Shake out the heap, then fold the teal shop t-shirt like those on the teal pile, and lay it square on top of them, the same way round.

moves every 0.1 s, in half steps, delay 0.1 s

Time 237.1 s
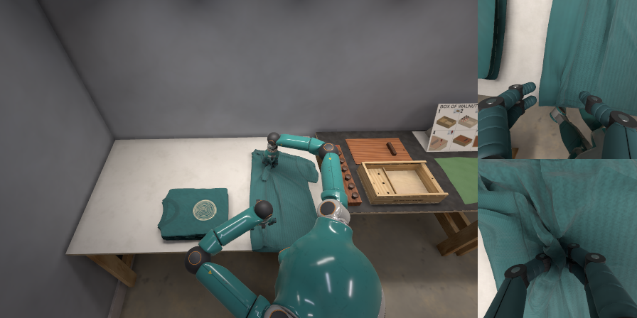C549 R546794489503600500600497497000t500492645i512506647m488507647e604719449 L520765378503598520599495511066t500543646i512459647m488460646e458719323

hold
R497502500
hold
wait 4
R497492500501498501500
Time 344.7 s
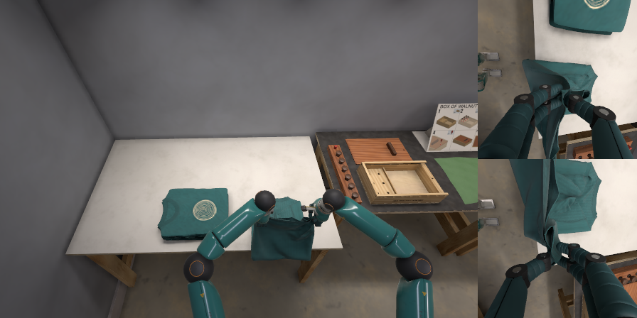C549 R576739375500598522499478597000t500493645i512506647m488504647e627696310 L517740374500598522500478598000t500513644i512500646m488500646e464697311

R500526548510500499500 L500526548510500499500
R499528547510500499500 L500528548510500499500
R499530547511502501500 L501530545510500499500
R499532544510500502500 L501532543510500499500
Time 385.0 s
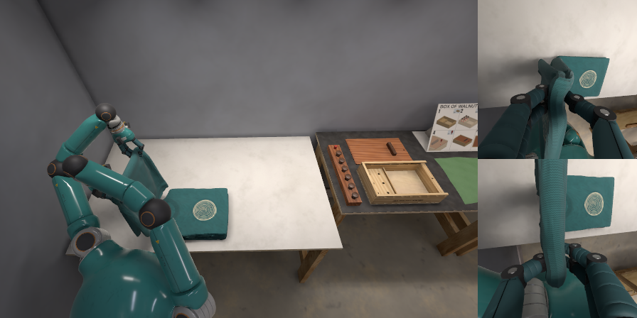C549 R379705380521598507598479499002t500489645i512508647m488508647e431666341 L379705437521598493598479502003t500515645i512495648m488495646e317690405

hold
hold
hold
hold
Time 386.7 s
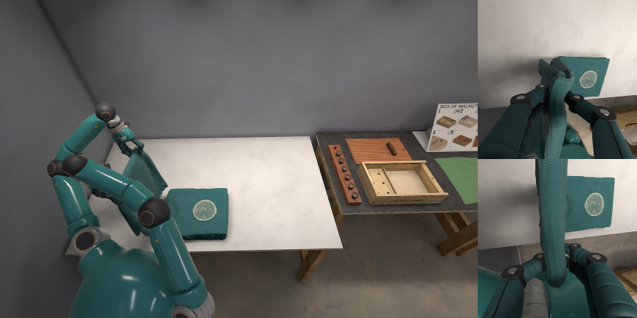C549 R379705380521598507598479499002t500489645i512508647m488508647e431666341 L379706438521598493598479502003t500515645i512495648m488495646e316691405

R503522500497500506500 L503522500501502504500
R504528499498500507500 L506528500503502506500
R506532500497502508500 L507532502502500509500
R508532500495500510500 L511534501504500510500
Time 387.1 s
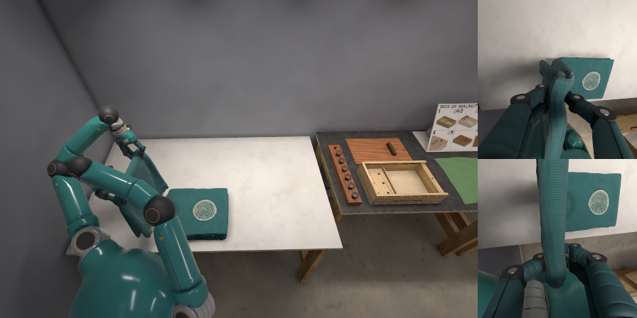C549 R380711380516598506599484499002t500489645i512508647m488508647e436667345 L379711438517598495599483501003t500515645i512495648m488495646e316692405

R514530501495500510500 L517532501504502510500
R521528500497500511500 L521530500504502510500
R527522500498500510500 L527524500502500509500
R533518500497500508500 L531518499502500509500
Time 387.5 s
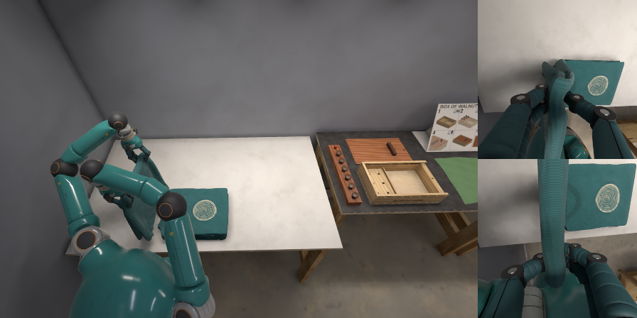C549 R383718380509600503600491500002t500489645i512508647m488508647e447668349 L383718438509600497600491500003t500515645i512494648m488495646e319693408

R534514499498500507500 L534514499501502507500
R535512500498500507500 L535510500503500506500
R535508500 L537508502501500504500
R535506500498500504500 L538506501501500504500
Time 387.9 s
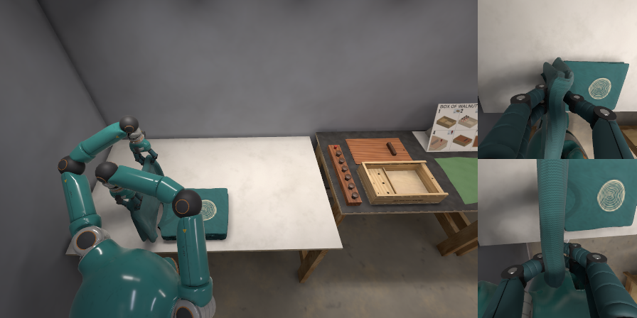C549 R390721380504600501600496500002t500489645i512508647m488507647e457669351 L390721437504600498600496500003t500515645i512494648m488495646e326693411

R537504499498500504500 L535506500503500503500e527486506
R538504501498500504500 L537506499503500503500e527482503
R537504499498500504500 L537506499501500504500e531484504
R535506500 L537506499
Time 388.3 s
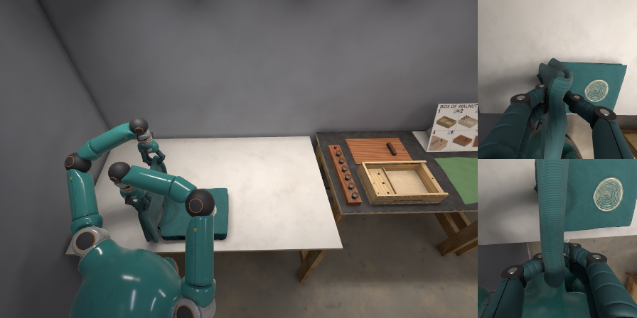C549 R398722380501600501600499500002t500489645i512508647m488507647e467670351 L398722437501600499600499500003t500515645i512494648m488495646e333690413

R535508500500500503500 L535506500500500503500
R535510500 L534510502
R537510499500500503500 L535510500501502501500
R535510500 L535510500501502501500e531492504
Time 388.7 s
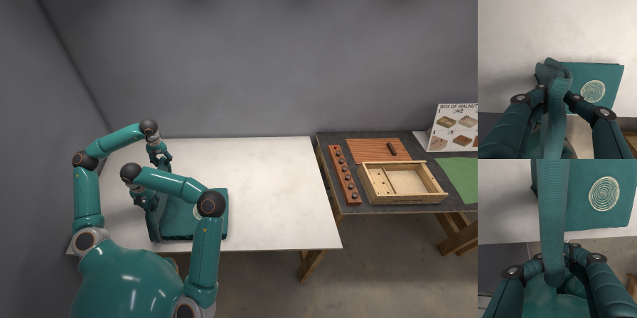C549 R406724380499600501600501500002t500489645i512508647m488507647e476671350 L406724438499600499600501500003t500515645i512494648m488495646e340689415

R535510500500500503500 L535512500500500503500e534486502
R535512500 L535512500500500503500e534488502
R535514500499500501500 L534514499
R533514500500500503500 L534514499501500501500
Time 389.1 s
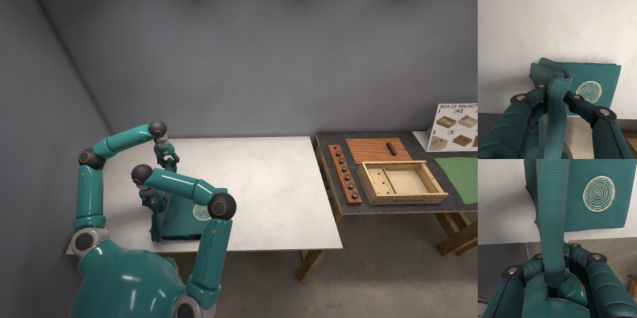C549 R413727380497600501600503500002t500489645i512508647m488507647e484673349 L413727437497600499600503500003t500515645i512494648m488495646e347688415

R533516500500500503500 L533516500
R533516500500500503500e533506489 L533516500500500503500
R533518500 L531518502
R533520500499500501500 L531520502500500503500
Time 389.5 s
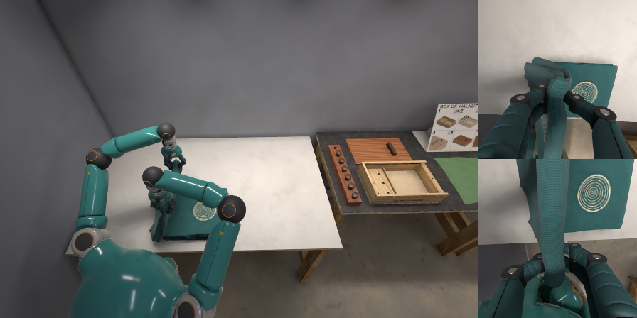C549 R420730379495600500600505500002t500489645i512508647m488507647e491675347 L421730437495600499600505500003t500515645i512494648m488495646e354689416

R530520500500500503500 L530520500
R528520501500500503500 L530522500501500501500
R530522500 L530522500501500501500
R528524501500500503500 L530524500
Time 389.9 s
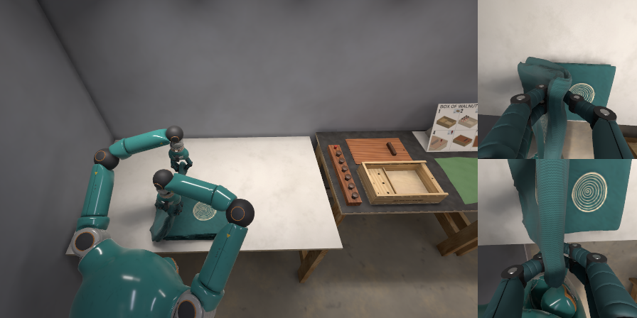C549 R427735380494600500600506500002t500489645i512508647m488507647e498679346 L427735437494600500600506500003t500515645i512494648m488495646e361691417

R527526500 L527524500500500503500
R527524500 L525524501
R524522500 L523522501
R518518500500500503500 L518520500501502501500
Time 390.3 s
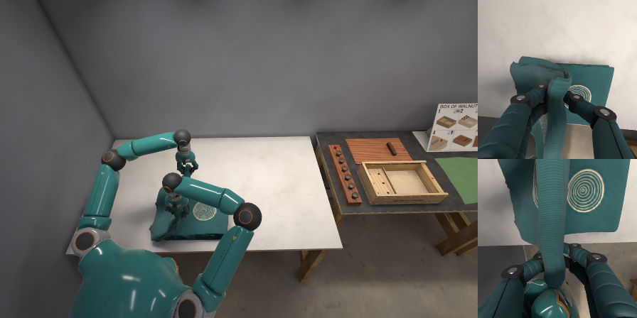C549 R433740379492600500600508500002t500489645i512508647m488507647e503682345 L433740438492600500600508500003t500515645i512494648m488495647e366693417

R513514499 L513516499
R508510500 L508510500
R504506502 L506504500
hold
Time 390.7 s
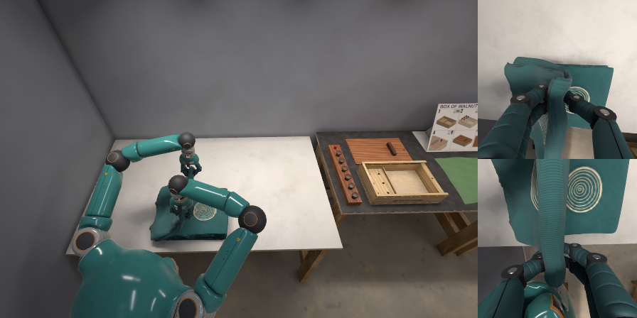C549 R435743379491600500600509500002t500489645i512508647m488507647e506684344 L435743437492600500600508499003t500515645i512494648m488495647e368694417

hold
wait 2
L500500500499500501500
L499500499
hold
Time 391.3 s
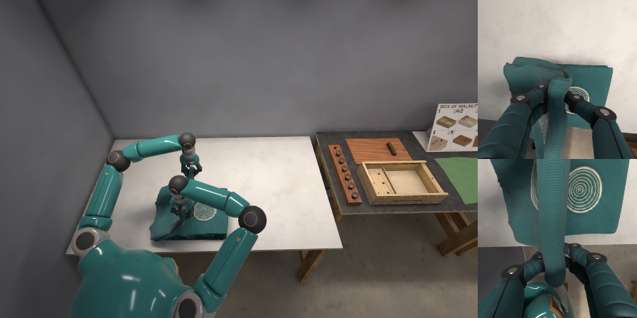C549 R435743380491600500600509500002t500489645i512508647m488507647e505684344 L435743437491600500600509499003t500515645i512494648m488495647e369694417

hold
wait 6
R504504499 L506504500
R510510499 L511510501
R517516501501500501500 L516516499501500501500
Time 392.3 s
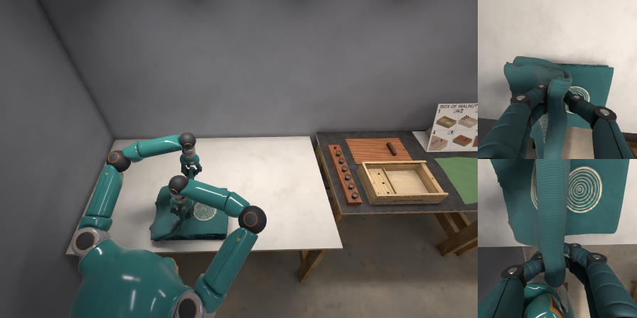C549 R436744379491600500600509500002t500489645i512508647m488507647e506685344 L436744437491600500600509499003t500515645i512494648m488495647e370695417

R520520501500500503500 L518520500
R523522501500502503500 L523524501500500503500
R524524500 L524524500
R524526500500500503500 L524524500
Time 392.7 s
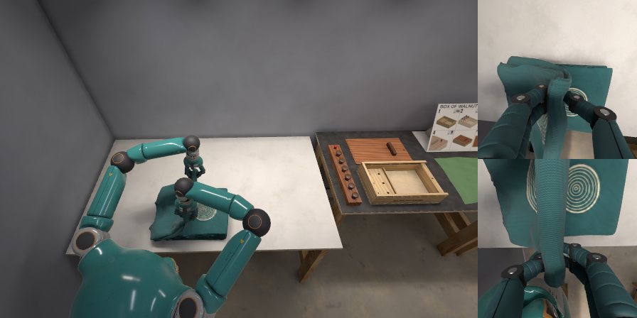C549 R440748380490599500599510500002t500489645i512507647m488507647e511688342 L440748437490599500599510500003t500514645i512494648m488495647e375697417

R524526500 L524526500501500501500
R524526500 L524526500500500503500
R525524501501500501500e518510487 L524526500500500503500
R524526503500500503500e518510487 L523526501
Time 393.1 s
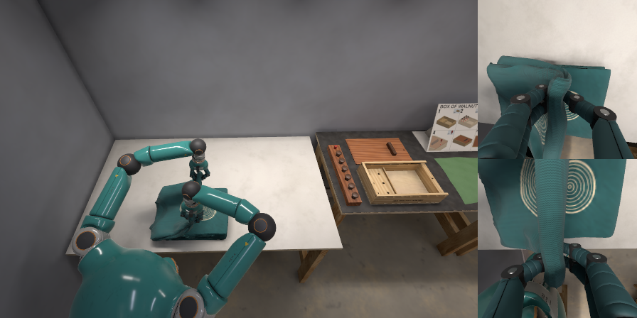C549 R445754379489599500599511500002t500489645i512507647m488507647e515692339 L445754437488599500599512500003t500514645i512494648m488495647e381700416

R523526501500500503500 L524526500501500501500
R523526501 L524524500
R524526500500500503500 L524526500500500503500
R524526500 L523526501
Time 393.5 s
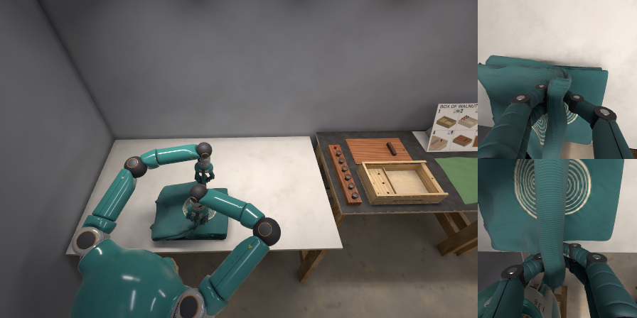C549 R450760379487599500599513500002t500489645i512508647m488507647e519695337 L450760437487599500599513500003t500514645i512494648m488495647e387703415

R524526500 L523528501
R523526501501500501500 L523526501
R523526501 L523526498
R523526501 L524526500501500501500
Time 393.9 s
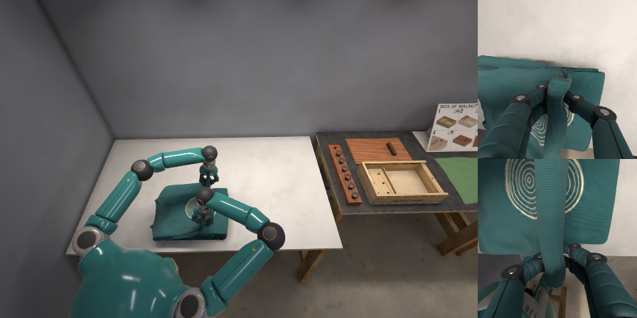C549 R455765379485599500599515500002t500489645i512508647m488507647e523699334 L455765437486599500599514500003t500514645i512494648m488495647e393707413

R521528500 L523528501
R521528500 L523528501
R524526500500500503500 L523526501499502501500
R525524501 L524524500
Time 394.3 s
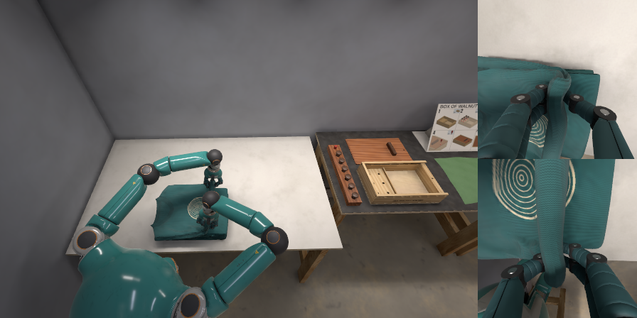C549 R460771379485599500599515500002t500489645i512508647m488507647e526703332 L460771437485599500599515500003t500514645i512494648m488495647e400711410

R525526501 L524524500501500501500
R520522501 L521522500
R517518501 L518520500
R514514501 L514514501
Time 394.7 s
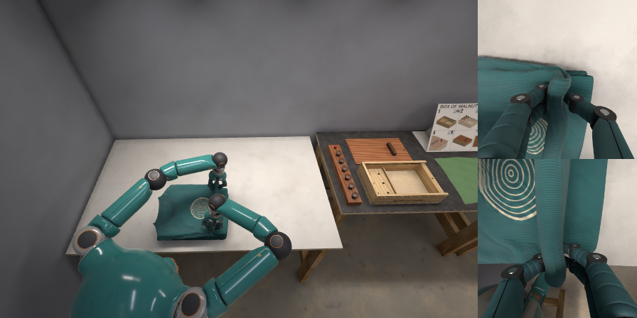C549 R464776379484599500599516500002t500489645i512508647m488508647e528706329 L464776437484599500599516500003t500514645i512494648m488495647e406715406

R511510501 L511510501
R506506500
R503504500
Rt500531481
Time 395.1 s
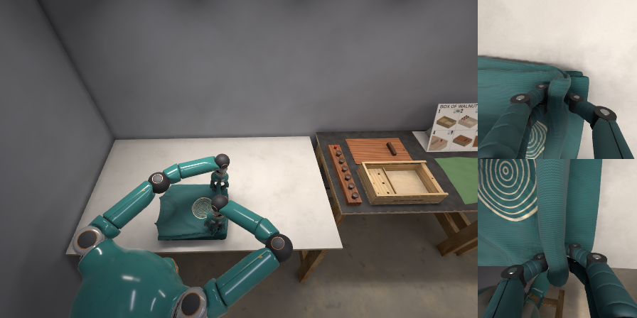C549 R466778379484599500599516500002t500489645i512508648m488508647e528706329 L466778437484599500599516500003t500515645i512494648m488495647e408716405

hold
hold
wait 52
R503502500 L503504500
R506502500 L506504500
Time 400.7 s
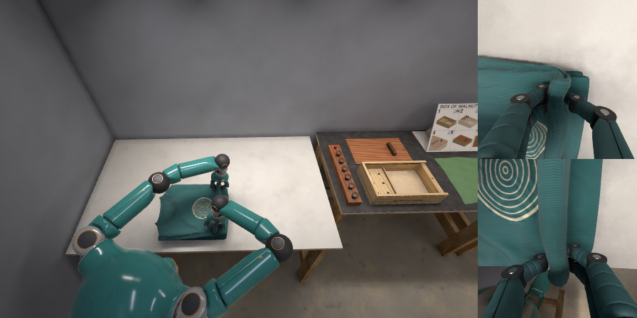C549 R466778379484599500599516500002t500489645i512508648m488508648e529706329 L466778437484599500599516500003t500515645i512494648m488495647e408716405

R508502500 L508504500
R511504501 L510504499
R511504501 L510506499
R511504501 L511506501
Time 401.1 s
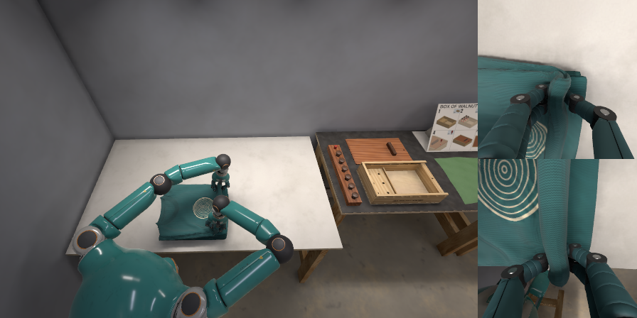C549 R468778379484599500599516500002t500489645i512508648m488508648e529707328 L468778437484599500599516500003t500515645i512494648m488495646e411717402

R511504501 L511506501
R511506501 L513508499
L510508499
R506506500 L507508499
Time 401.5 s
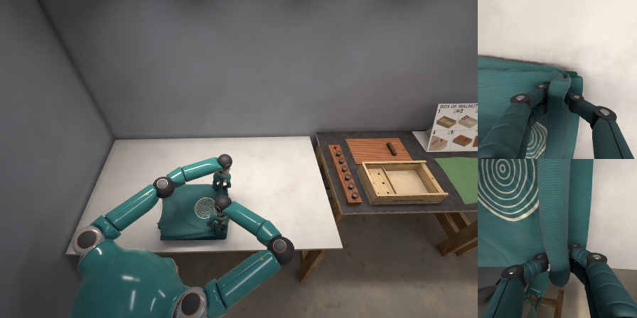C549 R469779379484599500599516500002t500489645i512508648m488509648e530707327 L469778437484599501599516500003t500515645i512494648m488495646e414718399

L506508500
hold
hold
hold
hold
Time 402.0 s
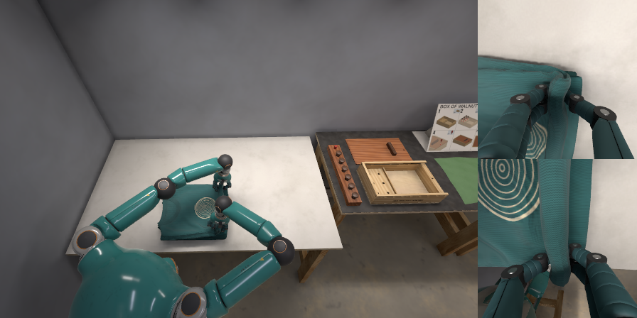C549 R470779379484599500599516500002t500489644i512508648m488509648e530707326 L469778437484599501599516500003t500515645i512494648m488495646e415718398

hold
hold
hold
hold
hold
hold
hold
hold
hold
hold
hold
hold
hold
hold
hold
hold
hold
hold
hold
R501504501
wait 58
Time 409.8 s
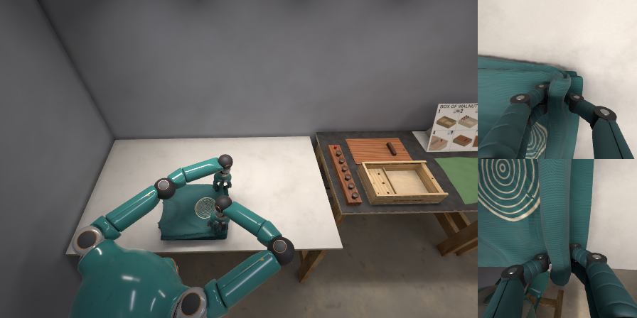C549 R470779379484599500599516500001t500490644i512509648m488509648e530707326 L470778437484599501599516500003t500515645i512494648m488495646e415718398

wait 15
Rt500526485i500475486m500475486 L503506500499500499500t500470483i500526485m500521487
R501502501t500507495i500494494m500494494 Lt500488493i500506494m500502496
R504500502500500497500t500482502i500518499m500518499e496492504 L506506500497500497500t500513500i500479499m500478500
R506500500500500494500t500471502i500528499m500528499e496490504 L507504499499500496500t500525501i500471499m500470501
R506498500t500468502i500529499m500530499e496494504 L507500499500500494500t500528501i500468499m500467500
R504496502502500496500t500480500i500518499m500518499e497490500 L504496502500500494500t500517500i500473498m500473499
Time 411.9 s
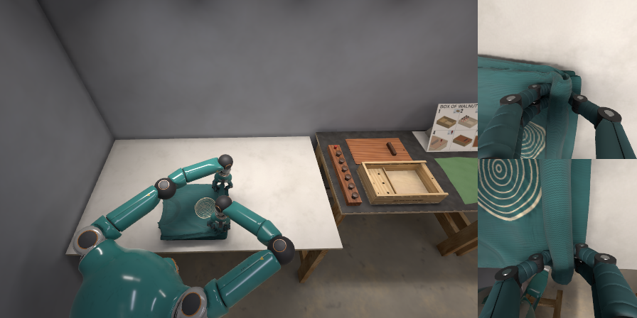C549 R471779379486599500599514500039t500471645i512528647m488527647e530706327 L471779437486599500599514500038t500530646i512475647m488474647e414718400

R506498500500500494500t500493500i500506499m500506499e497496503 L504498502499500496500t500505499m500487499
R504498499t500500501e497496503 L506498500499500496500t500499500i500498500m500499500
R504502499499500496500t500502500 L507504499499500496500i500504501m500504501
R506496500 L507496502i500506502m500505501
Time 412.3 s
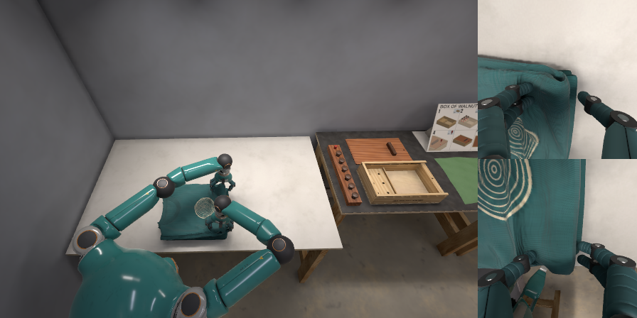C549 R472778379489599500599511500062t500460646i512539646m488539646e529705327 L472779437489599500599511500065t500540645i512457645m488458646e413717400

R506498500499500496500 L506496500502500496500i500504501
R507500499499500496500 L506498497500500494500
R506498500500500494500 L506498500
R506498500 L504500502499500496500
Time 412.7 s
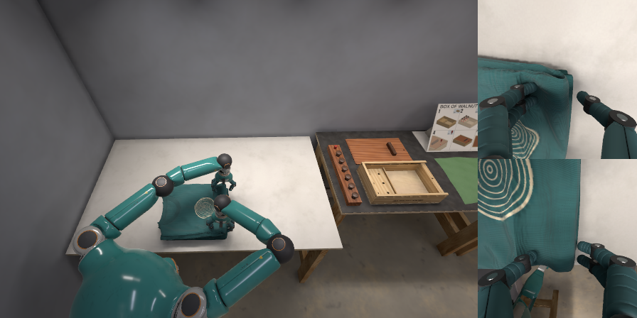C549 R473778379492600500600508500061t500461645i512539646m488538646e529704327 L473778437493600500600507500060t500539645i512462647m488462647e412717401

R506498500500500497500 L507498499
R506498500500500497500 L506498500502500496500
R506498500500500494500 L507498499500500494500
R506498500 L504498502
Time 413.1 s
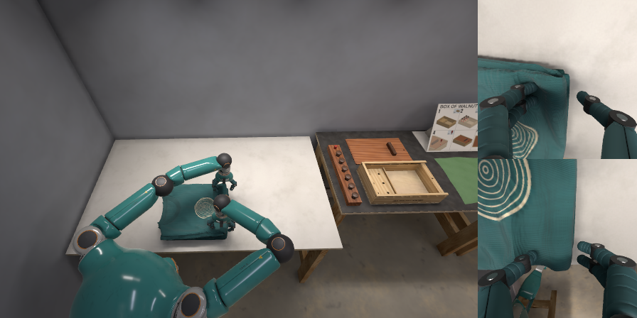C549 R475777379495600500600505500061t500461645i512539646m488538646e529703327 L475777437495600500600505500060t500539645i512462647m488462647e411716402

R506496500499500496500 L506496500499500496500
R506492500499500496500 L507492499
R504486499502500496500 L506486500500500494500
R504482499502500496500 L506484500
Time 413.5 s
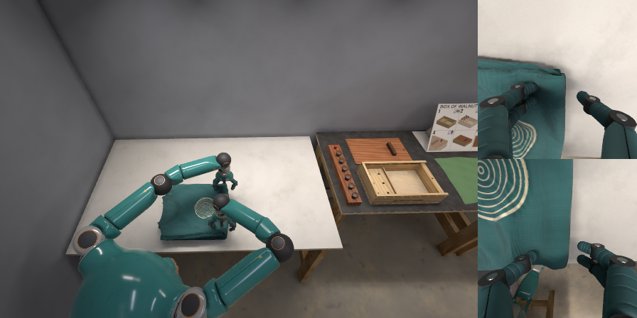C549 R476776379498600500600502500061t500461645i512539646m488538646e528702327 L476776437498600500600502500060t500539645i512462647m488462647e410716403

R503476500 L501476501
R500472500 L501472499
R501468499 L500466500
R501464499 L500464497
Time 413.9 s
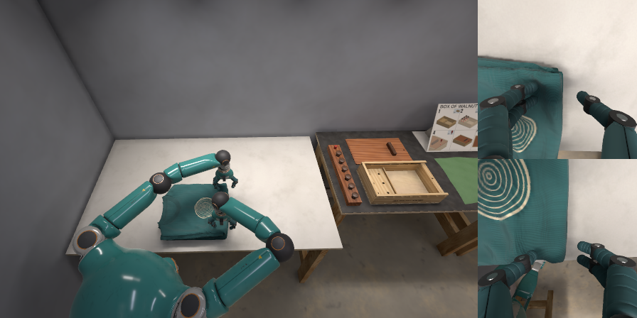C549 R477770379500600500600500500061t500461645i512539646m488538646e528699326 L477771437500600500600500500060t500539645i512462647m488462647e411712402

R500460500 L500460500
R500458500 L500460500
R500460500 L500462500
R500464500 L500464500
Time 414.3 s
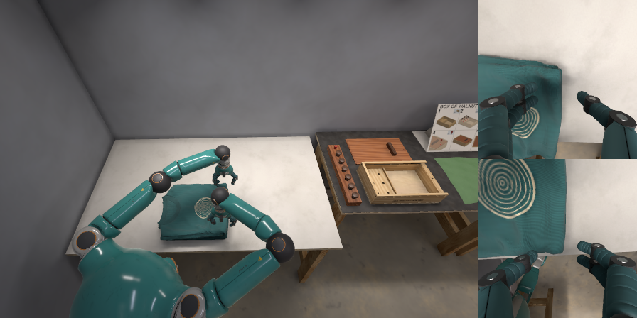C549 R477762379500600500600500500061t500461645i512539646m488538646e528696325 L477762437500600500600500500060t500539645i512462647m488462647e412708400

R499468499e494482497 L500468500
R499474499e494482497 L500472500
R500480500 L499480499
R501488501 L500488500
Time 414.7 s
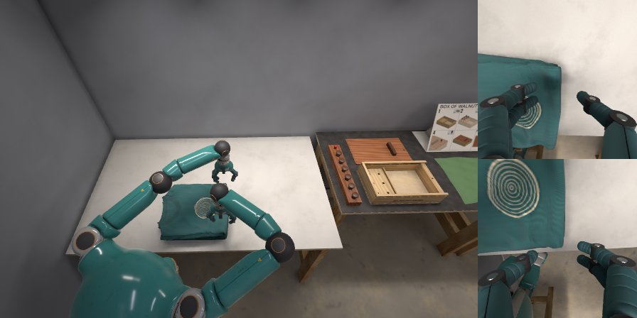C549 R477755379500600500600500500061t500461645i512539646m488538646e527692324 L477755437500600500600500500060t500539645i512462647m488462647e414706398

hold
hold
R499500499
hold
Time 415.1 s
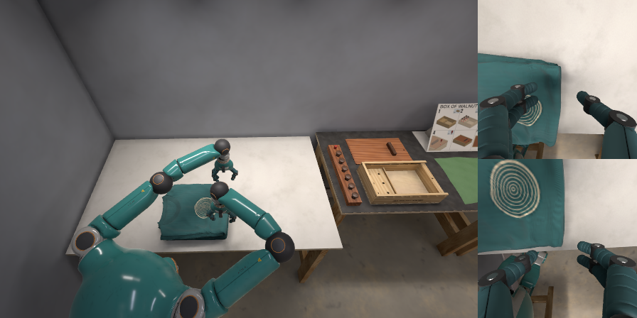C549 R477754379500600500600500500061t500461645i512539646m488538646e527692324 L477754437500600500600500500060t500539645i512462647m488462647e415705397

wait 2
B499499500
B496496500
B492491500
B488486500
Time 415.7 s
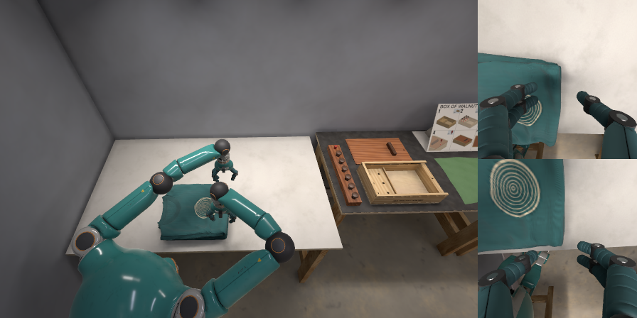C549 R477754378500600500600500500061t500461645i512539646m488538646e528692322 L477754436500600500600500500060t500539645i512462647m488462647e415705395

L502498496 B484481500
B480477500
B476474500
B473471500
